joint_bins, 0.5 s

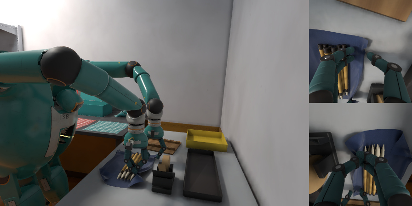R joints 100 44 -102 93 95 -62 -111, 478 -105 46, 2 0 -100, -100 3 -2, 0, tips 0 0 144, 12 -2 145, -12 -4 144. L joints 103 34 -111 77 -73 57 57, 514 82 23, 0 1 -100, 100 -2 0, 30, tips 0 24 145, 12 -23 147, -12 -23 147. Torso joints 476. Base. Camera 640 -789 420, -15 98 -17, 99 15 5

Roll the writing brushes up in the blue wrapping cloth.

128 128 128 128 128 128 128 0 128 128 128 128 128 128 128 128 128 126 127 128 126 127 127 128 54 128 127 129 128 129 128 128 129 128 128 128 128 128
